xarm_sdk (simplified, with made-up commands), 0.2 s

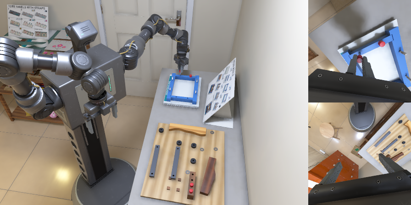R 364 -130 495, 0 0 -100, 0 100 0, 110. L 10 795 101, 0 0 -100, 99 -11 0, 16. Base. Camera 1043 -508 1282, -53 52 -67, 71 70 -1
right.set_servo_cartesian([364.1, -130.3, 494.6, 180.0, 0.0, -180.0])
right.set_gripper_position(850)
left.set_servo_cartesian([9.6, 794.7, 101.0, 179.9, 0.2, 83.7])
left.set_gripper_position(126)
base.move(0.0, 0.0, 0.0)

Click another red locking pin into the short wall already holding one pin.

right.set_servo_cartesian([364.2, -130.7, 494.6, 180.0, 0.0, -180.0])
left.set_servo_cartesian([9.8, 794.2, 99.5, 179.9, 0.1, 83.7])
left.set_gripper_position(65)
base.move(-0.1, 0.1, 0.0)
